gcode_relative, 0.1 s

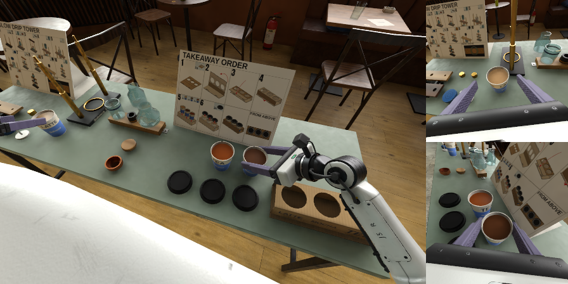R 494 31 81, 31 71 -63, 92 -40 0, 78. L 301 824 124, 77 25 -58, 31 -95 0, 110. Base. Head 23 52. Camera 140 29 576, 57 24 -78, 39 -92 0

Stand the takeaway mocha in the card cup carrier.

T1 G91 G1 X-0.2 Y-1.2 Z15.2 A0.0 B0.0 C0.0 S70.1
